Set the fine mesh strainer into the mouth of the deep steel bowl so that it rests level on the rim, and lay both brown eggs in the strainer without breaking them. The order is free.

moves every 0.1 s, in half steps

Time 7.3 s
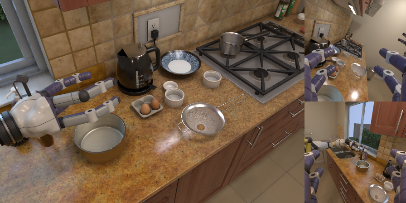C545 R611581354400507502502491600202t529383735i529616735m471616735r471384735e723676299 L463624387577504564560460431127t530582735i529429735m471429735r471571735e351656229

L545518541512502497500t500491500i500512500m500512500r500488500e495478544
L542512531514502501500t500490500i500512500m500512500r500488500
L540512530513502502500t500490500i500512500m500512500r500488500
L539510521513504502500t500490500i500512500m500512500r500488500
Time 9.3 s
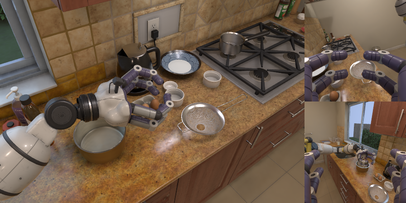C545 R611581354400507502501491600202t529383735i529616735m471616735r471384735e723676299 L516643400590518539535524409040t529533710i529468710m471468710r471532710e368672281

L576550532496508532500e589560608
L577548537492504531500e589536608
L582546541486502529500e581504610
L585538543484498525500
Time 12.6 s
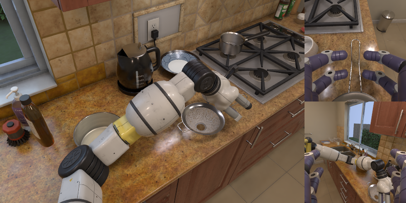C545 R611581354400507502502491600202t529383735i529616735m471616735r471384735e723677299 L592687435561571536551500414040t529533710i529468710m471468710r471532710e450673346

L505526504504498495500t500495500i500505500m500505500r500495500
L503516502
L500508500i500505500m500505500r500495500
L500502500t500497500i500505500m500505500r500495500
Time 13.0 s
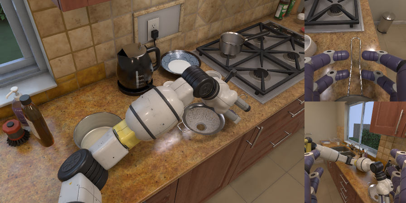C545 R612581354400507502502491600202t529383735i529616735m471616735r471384735e723676299 L592690436562570537551500414030t529528710i529472710m471473710r471528710e449676344

Li500505500m500505500r500495500
Lt500497500i500505500m500505500r500495500
Lt500497500i500505500m500505500r500495500
Lt500496500i500505500m500505500r500495500
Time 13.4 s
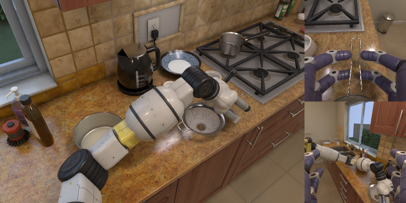C545 R611581354400507502502491600202t529383735i529616735m471616735r471384735e723677299 L592690436562570537551500414020t529524711i529478710m471479710r471522710e449676344

Lt500496500i500505500m500505500r500495500
Lt500496500i500505500m500505500r500495500
L503498500t500496500i500505500m500505500r500495500
Lt500496500i500505500m500505500r500495500
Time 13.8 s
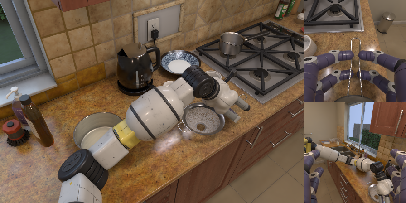C545 R611581354400507502502491600202t529383735i529616735m471616735r471384735e723677299 L593690436562569537551500414009t529519711i529484710m471484710r471516710e449676344

Lt500496500i500505500m500505500r500495500
Lt500495500i500505500m500505500r500495500
Lt500495500i500505500m500505500r500495500
Lt500495500i500503500m500503500r500497500
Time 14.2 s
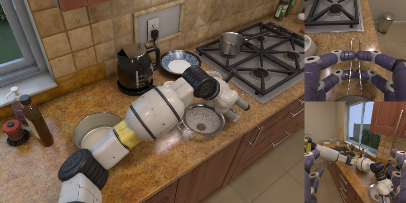C545 R611581354400507502502491600202t529383735i529616735m471616735r471384735e723677299 L593690436562570537551500414000t529514711i529490711m471489711r471511711e450676344

Lt500495500
Lt500499499i500502499m500503498r500497498
L500500500499500502500t500499498i500504498m500505497r500495497
L500500500496500505500t500499498m500505498r500495498
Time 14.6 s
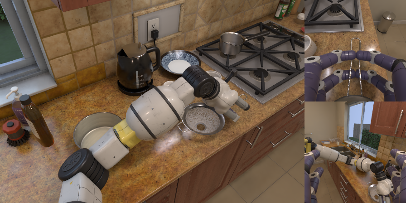C545 R611581354400507502502491600202t529383735i529616735m471616735r471384735e723677299 L592690436561570537551500414000t529513711i529490711m471489711r471511711e450676344

L502498501493500510500m500505498r500495498
L502494501488500519500
L500490500484500525500m500504498r500496498
L497464498485500524500
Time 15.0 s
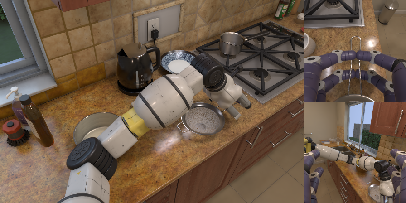C545 R612581354400507502502491600202t529383735i529616735m471616735r471384735e723676299 L592689436551581530551500414000t529513710i529491711m471489711r471511711e457667349

L494428495491502516500
L486402492496504509500t500497499i500504498m500505497r500495497e516428522
L477400488498504506500t500495498i500507496m500509495r500491495e500432517
L459410482499508504500t500494497i500509495m500511494r500489494
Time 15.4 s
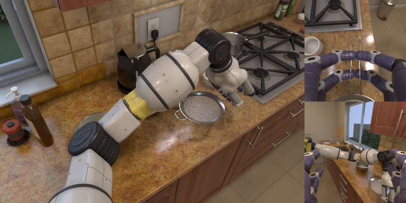C545 R612581354400507502502491600202t529383735i529616735m471616735r471384735e723676299 L588669433548584527548501412000t530512710i529491710m471490711r471511711e460653353

L435434470498512503500
L417458461496516502500
L408478456496518502500
L406492455497518500500
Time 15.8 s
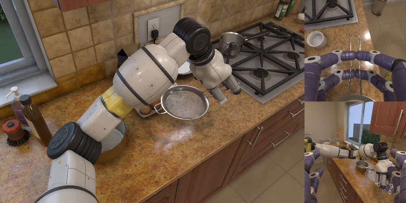C545 R611581354400507503502491600202t529383735i529616735m471616735r471384735e723677299 L570661424549584522538502408000t530512710i529491710m471490711r471510711e446651351

L406498455496518502500
L405500454496518502500e421504472
L405500454495518504500
L403502456493518502500
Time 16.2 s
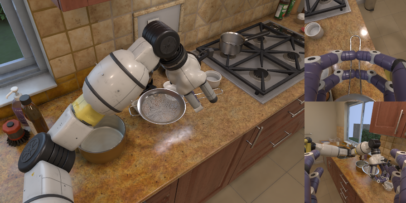C545 R611581354400507503502491600202t529383735i529616735m471616735r471384735e723677299 L549661414552584516527502404000t530512710i529491710m471490711r471510711e427654345

L402502454493520502500
L403504456495518504500
L403504456496518502500
L403504456496518502500
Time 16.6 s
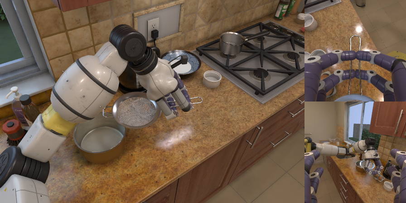C545 R612581354400507503502491600202t529383735i529616735m471616735r471384735e723677299 L528661404554584509514502401000t530512710i529491710m471490711r471510711e410657335

L403506456495516504500
L406506455495516504500
L407506458495516504500
L414506461495516504500
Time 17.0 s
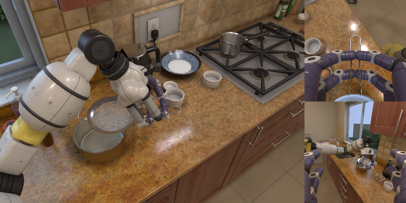C545 R611581354400507503502491600202t529383735i529616735m471616735r471384735e723677299 L507662395554584503503502400000t530512710i529491710m471490711r471510711e395658324

L425506467496514505500
L442504474498510503500
L462504481496508502500
L477504491
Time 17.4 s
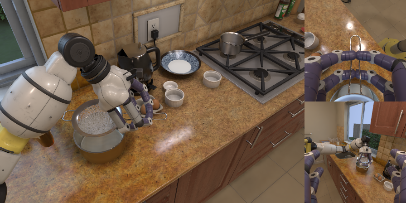C545 R611581354400507503502491600202t529383735i529616735m471616735r471384735e723677299 L496663390555584499496501400000t530512710i529491710m471490711r471510711e387658316

hold
L498500499
L500500500499500504500
hold
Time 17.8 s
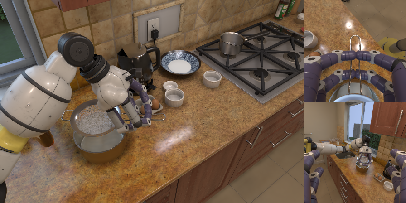C545 R611581354400507502502491600202t529383735i529616735m471616735r471384735e723676299 L496664390554584498496500400000t530512710i529491710m471490711r471510711e387657316

hold
L501522498
L502546497500500503500e491512486
L504560498e489516482
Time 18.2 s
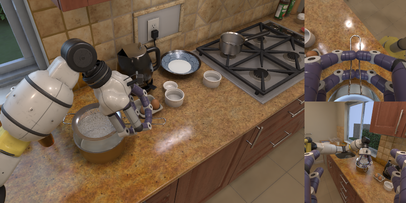C545 R611581354400507503502491600202t529383735i529616735m471616735r471384735e723676299 L496670390553585498496500400000t530512710i529491710m471490711r471510711e386659315

L504560498
L504552498
L501538498500500500500
L498528499500500497500
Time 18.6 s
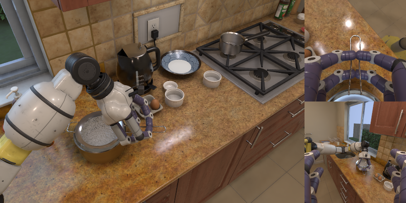C545 R612581354400507503502491600202t529383735i529616735m471616735r471384735e723676299 L497681389554584497495500400000t530512710i529491710m471490711r471510711e384663311

L498524499
L498514499501500496500
L500506500500500493500
L499502502500500487500
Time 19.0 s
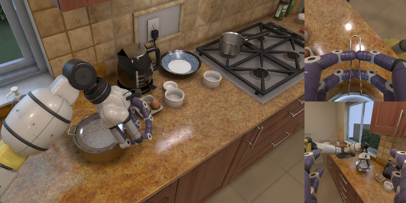C545 R612581354400507502502491600202t529383735i529616735m471616735r471384735e723676299 L497683389558581497495500400000t530512710i529491710m471490711r471510711e383665308

L499504502499500484500
L496504502500500480500
L497504500501500478500
L497502500500498483500
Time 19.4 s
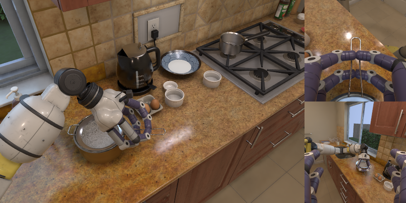C545 R611581354400507503502491600202t529383735i529616735m471616735r471384735e723677299 L497684389569572497495500400000t530512710i529491710m471490711r471510711e380669302

L497502500498498489500
L499500502499500494500
L500502500
Lt500496498i500507497m500508496r500492496
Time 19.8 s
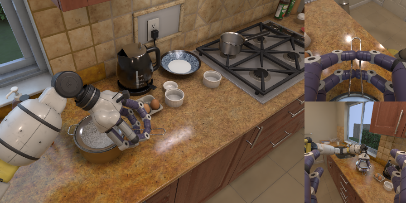C545 R611581354400507503502491600202t529383735i529616735m471616735r471384735e723677299 L497684390572569497495500400000t530512710i529491710m471490711r471510711e379671300

Lt500500499i500502499m500503498r500497498
Lt500501500i500501499m500502498r500498498
Lt500506500i500494500m500495499r500505499
Lt500516502i500482500m500483499r500517499
Lt500520501i500481500m500481499r500519499
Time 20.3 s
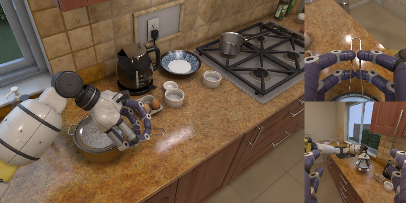C545 R611581354400507502502491600202t529383735i529616735m471616735r471384735e723676299 L497684389572570497495500400008t530519711i529485710m471484710r471516710e379671300

Lt500517501i500479500m500479500r500521500
Lt500509501i500487501
Lt500503501m500493501r500507501
Lt500500499m500498500r500502500
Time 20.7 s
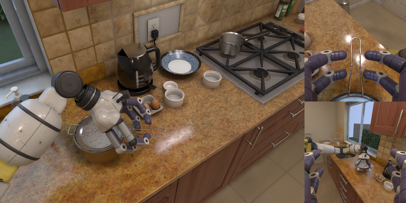C545 R611581354400507502502491600202t529383735i529616735m471616735r471384735e723676299 L497684389572570497495500400046t530536713i529465711m471464710r471536710e379671300

L500496500t500499498
L500474500r500499500
L500450500i500501499m500501500
L500436500i500501500
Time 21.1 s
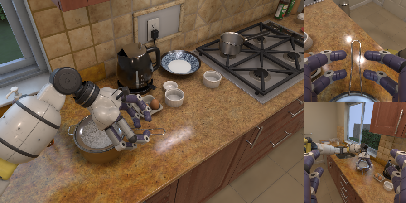C545 R611581354400507502502491600202t529383735i529616735m471616735r471384735e723676299 L497680390572569497496500400045t530535711i529465711m471464710r471536710e379669301

L503436500
L500448500
L500464500
L500484500
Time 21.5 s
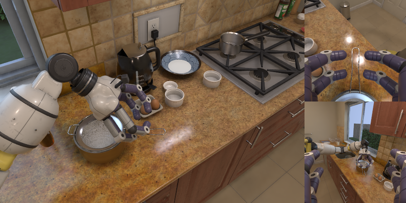C545 R612581354400507502502491600202t529383735i529616735m471616735r471384735e723676299 L497666389571570497496500400044t530535711i529465711m471465710r471535710e380665305

hold
hold
hold
Li500499501m500500501
Lt500509509i500490509m500490509r500509509
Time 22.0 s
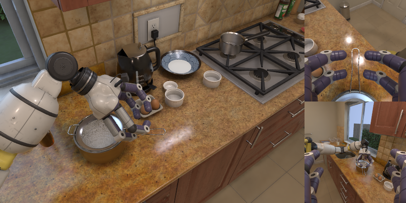C545 R611581354400507502502491600202t529383735i529616735m471616735r471384735e723676299 L497666389572570497495500400044t530535711i529465711m471465711r471535710e380665306

Lt500532521i500465521m500466522r500534522
Lt500562524i500445523m500445524r500555524
Lt500566514i500438515m500438515r500563515
Lt500541503i500458504m500458504
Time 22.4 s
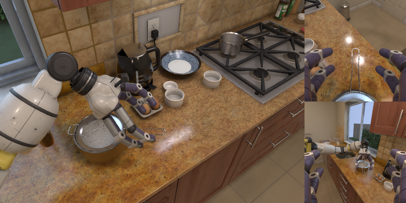C545 R611581354400507502502491600202t529383735i529616735m471616735r471384735e723676299 L497666389572570497495500400158t530595737i529411737m471411737r471589737e380665306

Lt500522498i500478499m500477499r500523499
Li500487498m500487498r500512498
Lt500506499r500508498
Li500495499
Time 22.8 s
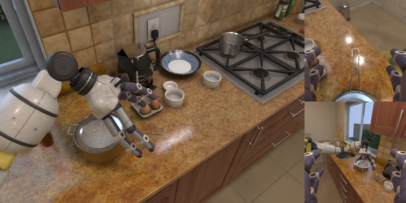C545 R611581354400507502502491600202t529383735i529616735m471616735r471384735e723676299 L497666389572570497495500400202t530617735i529384735m471384735r471615735e380665306

L501496506500496500500t500481500i500511500m500511500r500489500
L499492514500492500500t500484500i500512500m500512500r500488500
L501488523500484500500i500511499m500510499r500489499
L501484533500478500500t500497499i500510499m500509499r500490499
